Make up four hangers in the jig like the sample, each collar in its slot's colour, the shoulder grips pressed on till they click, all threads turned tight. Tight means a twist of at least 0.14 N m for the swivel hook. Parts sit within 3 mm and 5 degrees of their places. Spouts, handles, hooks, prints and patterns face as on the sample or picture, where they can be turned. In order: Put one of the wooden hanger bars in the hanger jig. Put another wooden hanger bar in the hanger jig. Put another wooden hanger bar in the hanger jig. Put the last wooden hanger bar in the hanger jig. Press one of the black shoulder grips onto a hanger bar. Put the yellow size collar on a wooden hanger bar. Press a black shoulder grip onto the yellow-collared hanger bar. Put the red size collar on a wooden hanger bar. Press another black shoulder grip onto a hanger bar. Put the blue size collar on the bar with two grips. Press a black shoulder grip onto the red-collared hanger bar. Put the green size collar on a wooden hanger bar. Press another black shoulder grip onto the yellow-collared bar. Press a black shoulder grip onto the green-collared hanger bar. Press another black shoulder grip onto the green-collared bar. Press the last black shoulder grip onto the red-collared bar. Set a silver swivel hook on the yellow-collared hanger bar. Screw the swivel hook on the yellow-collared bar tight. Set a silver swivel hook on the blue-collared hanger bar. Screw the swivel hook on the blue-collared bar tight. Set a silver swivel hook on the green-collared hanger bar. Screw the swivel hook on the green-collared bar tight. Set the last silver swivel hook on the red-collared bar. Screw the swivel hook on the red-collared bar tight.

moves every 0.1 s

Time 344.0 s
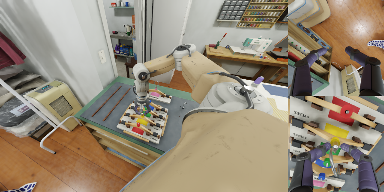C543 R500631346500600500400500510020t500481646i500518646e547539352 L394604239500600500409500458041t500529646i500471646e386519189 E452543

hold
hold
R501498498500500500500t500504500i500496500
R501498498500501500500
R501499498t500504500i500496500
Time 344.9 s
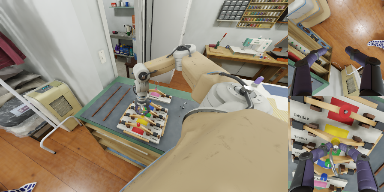C543 R500631346500600500401500512012t500484646i500512647e547539352 L394604239500600500409500458041t500529646i500471646e386519189 E452543

R501499498500497500500t500525488i500468480
R501499498501483500500t500533480i500458468e497496501
R501498499501466501500 Le501498502
R500498499500453500500
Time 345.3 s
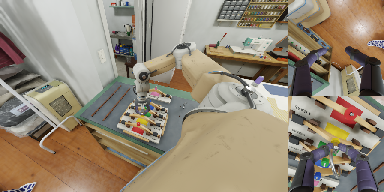C543 R500631346500600501401500488006t500488645i500510645e547537352 L394603239500600499409500458041t500529646i500471646e387518189 E452543

R500498499500447500500
R500499499500444500500i500458468
R500498499500441500500
R500498499500442500500
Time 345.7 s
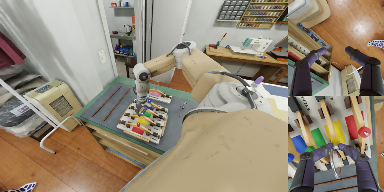C543 R500632346500600500439500421006t500488645i500510645e547537352 L394604239500600500409500458041t500529646i500471646e386518189 E452543

R500498499500443500500
R500498499501443500500e494494499
R500498499501442500500
R500498499501443500500
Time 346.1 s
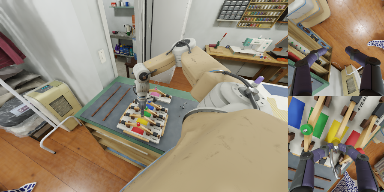C543 R500631346500600500515500401006t500488645i500510645e546534352 L394603239500600500409500458041t500529646i500471646e387518189 E452543

R499498499500442500500
R499499499500441500500e495493500
R500499499500442500500
R499498499501443500500e497500500
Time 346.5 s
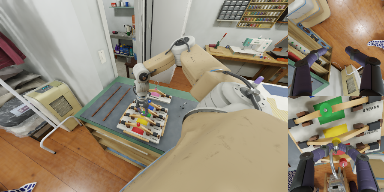C543 R500632346500600500583500444006t500488644i500510645e545533352 L394604240500600500409500458041t500529646i500471646e386518190 E452543

R499498499501443500500
R499498498500443501500
R499499498500443501500
R500499498500442500500
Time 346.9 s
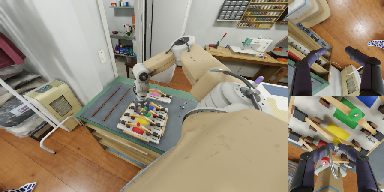C543 R500631346500600500597500522006t500488644i500510645e545532352 L394603240500600500409500458041t500529646i500471646e386518189 E452543

R500498499500443500500e498501500
R499498499500442500500
R500498498500443501500
R500499498500448501500
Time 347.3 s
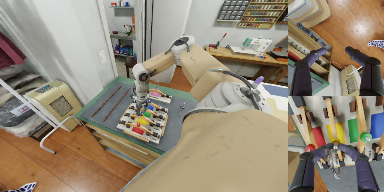C543 R500631346500600500550500586006t500488645i500510645e545532352 L394604239500600500409500458041t500529646i500471646e386518189 E452543

R500499498500456500500
R500498498500473500500
R500498498500490500500
hold
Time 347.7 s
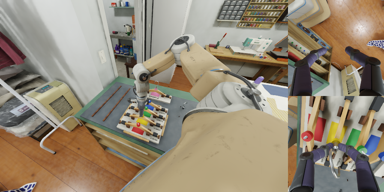C543 R500631346500600500511500599006t500488645i500510645e544531352 L394604239500600500409500458041t500529646i500471646e386518189 E452543

hold
Rt500516492i500476487
R500498499t500499500i500499500
Rt500498500i500502500
Rt500497500i500504500
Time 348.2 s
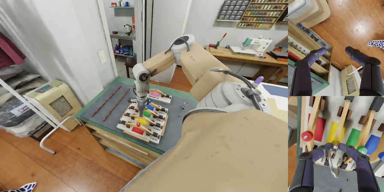C543 R500631346500600500511500599011t500485645i500512646e544531352 L394604239500600500409500458041t500529646i500471646e386518189 E452543

hold
R501498498
Ri500502500
R501498499i500502500
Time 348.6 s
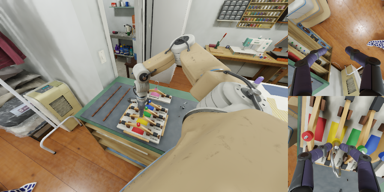C543 R500631346500600500511500599015t500484645i500516646e545531352 L394604239500600500409500458041t500529646i500471646e387518189 E452543

hold
hold
R500498499500509500500t500498501i500501501
R500498499500525500500i500502501
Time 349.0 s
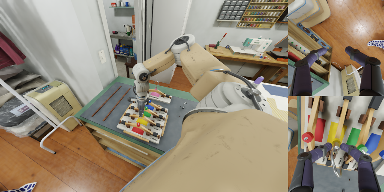C543 R500631346500600500520500598018t500483645i500517646e545531352 L394604239500600500409500458041t500529646i500471646e387518189 E452543

R501498498500541500500t500498501
R501498499500551500500e499502500
R501498499500556500500t500499500
R500499499500558500500
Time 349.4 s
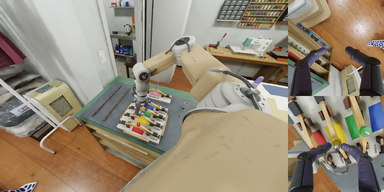C543 R500631346500600500580500560020t500481646i500518647e545532352 L394604239500600500409500458041t500529646i500471646e387518189 E452543

R500499498500557500500
R501499498501557500500
R501498499501557500500e499504500
R501498499500558500500
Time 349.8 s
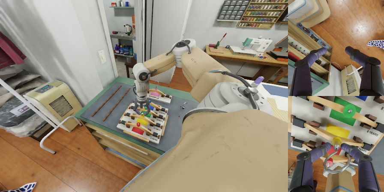C543 R500631346500600500599500483020t500481646i500518647e546535352 L394604239500600500409500458041t500529646i500471646e387518189 E452543

R500498499500558500500
R501499499500558500500
R501499499500558500500e499502500
R500499498500558500500
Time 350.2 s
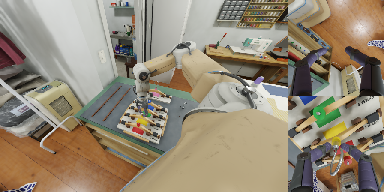C543 R500631346500600500554500416020t500481646i500518647e547537352 L394604239500600500409500458041t500529646i500471646e386519189 E452543

R500499498500557500500
R500499498500557500500
R501498499500557500500
R500498499500557500500
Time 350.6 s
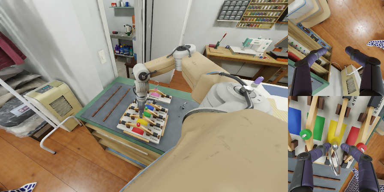C543 R500631346500600500475500403020t500481646i500518647e548539352 L394604239500600500409500458041t500529646i500471646e386519189 E452543

R501499499500557500500e498502501
R501499499500557500500e497496501
R500498499500557500500
R500497499500557500500e498499500
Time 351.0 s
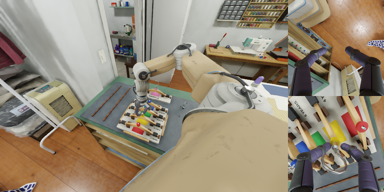C543 R500631346500600500413500451020t500481646i500518647e548538352 L394603239500600500409500458041t500529646i500471646e387518189 E452543

R501499498500555500500
R501499499501549500500
R501499499500536500500
R500498499500518500500
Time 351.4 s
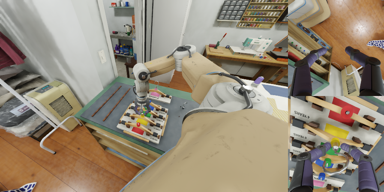C543 R500631346500600500400500510020t500481646i500518647e548540352 L394604239500600500409500458041t500529646i500471646e387518189 E452543

hold
hold
hold
R501499499t500505500i500495500
hold
